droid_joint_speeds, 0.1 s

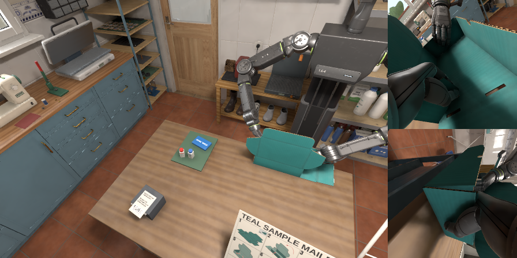R joints 35 57 -76 90 110 -12 -117, 492 -223 880, 68 0 -73, -5 100 -5, 6, tips 14 32 103, 18 51 105, 3 51 106, -10 52 102, -23 53 92. L joints 58 21 -97 70 97 -28 -42, 487 -11 864, -1 -8 -100, -24 97 -8, 0, tips 14 -37 102, 13 -48 105, 3 -44 103, -9 -39 101, -23 -43 91. Torso joints 874. Base. Camera 1258 -71 1832, -55 -43 -71, -53 84 -9

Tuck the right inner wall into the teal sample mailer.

[0.02, 0.02, -0.04, 0.07, -0.19, 0.05, 0.20, 1.00, -0.006, -0.009, 0.006, 0.000, 0.000, 0.000, 0.000, 0.000, 0.000, 0.000, 0.000, 0.000, 0.000, 0.000, 0.000, 0.00, 0.06, -0.01, 0.09, -0.03, 0.03, 0.04, 1.00, 0.000, 0.000, 0.000, 0.000, 0.000, 0.000, 0.000, 0.000, 0.000, 0.000, 0.000, 0.000, 0.000, 0.000, 0.000, 0.002, 0.000, 0.000, 0.00]
